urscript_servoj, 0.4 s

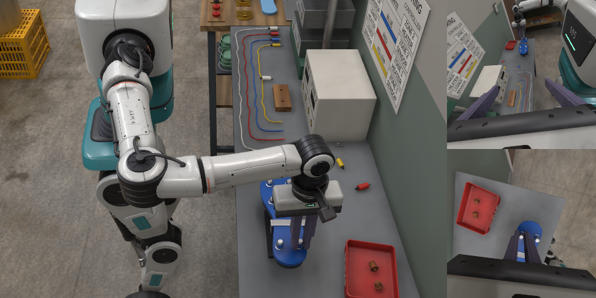R joints 58 84 -56 93 -93 91 97, 402 -528 97, 2 0 -100, -100 -1 -2, 14. L joints 52 64 -2 128 -56 92 -18, 318 175 362, 18 -73 -66, -98 -14 -11, 128. Torso joints 390. Base. Camera 185 -1132 956, 6 73 -69, 100 -8 0
servoj([1.0069, 1.4677, -0.9810, 1.6187, -1.6287, 1.5844, 1.6936]) # right
rq_move(227) # right
servoj([0.9041, 1.1214, -0.0380, 2.2336, -0.9723, 1.6055, -0.3080]) # left
rq_move(0) # left
set_torso([0.390])
set_base([0.000, 0.000, 0.0000])

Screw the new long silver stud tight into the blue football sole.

servoj([1.0187, 1.4763, -1.0036, 1.6241, -1.6212, 1.5709, 2.6008]) # right
rq_move(255) # right
servoj([0.8941, 1.1231, -0.0326, 2.2376, -0.9740, 1.6026, -0.3109]) # left
set_torso([0.391])
set_base([0.000, 0.000, 0.0001])
